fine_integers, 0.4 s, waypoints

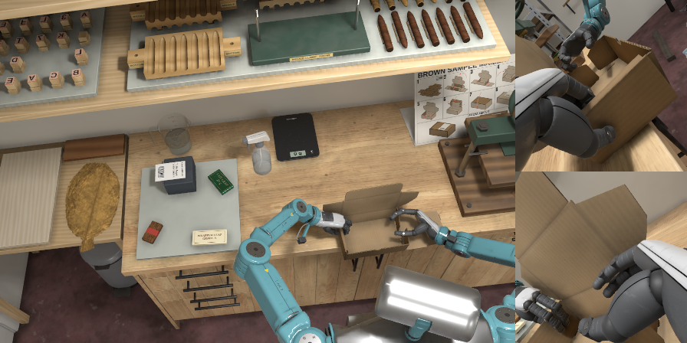R 489 -116 92, -3 99 -11, 100 4 7, 39, tips 13 19 124, 21 73 125, 2 74 125. L 507 75 42, 0 -24 -97, 1 97 -24, 8, tips 16 -43 121, 21 -66 125, 4 -66 125. Base. Camera -240 290 1676, 54 2 -84, -8 -99 -8
48876,-11575,9193,-12254,-13598,-11880,3943,1270,1926,12450,2098,7290,12516,162,7448,12539,50726,7496,4214,-187,-31185,3787,795,1644,-4330,12115,2110,-6646,12496,406,-6605,12487,0,0,0

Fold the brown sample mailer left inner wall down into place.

48757,-10648,10620,-12015,-15114,-11478,2390,1518,2839,12454,2096,6635,12516,398,6606,12539,51250,7726,4250,-153,-31177,3810,0,1844,-5965,11346,2040,-4975,11924,452,-5929,12240,-2,-11,-3
